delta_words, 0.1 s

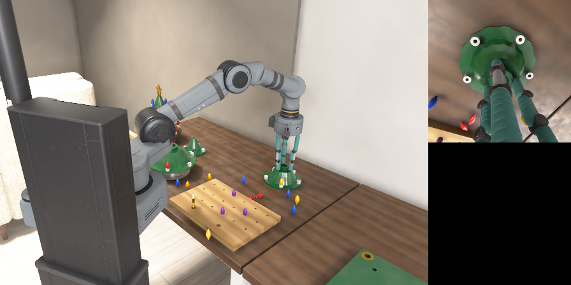R 273 596 1127, 0 100 0, 90 0 44, 36. Base. Camera 664, 1 41 91, 100 -1 0

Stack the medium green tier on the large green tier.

R up 3 tipaway 0 close 9 B500500500
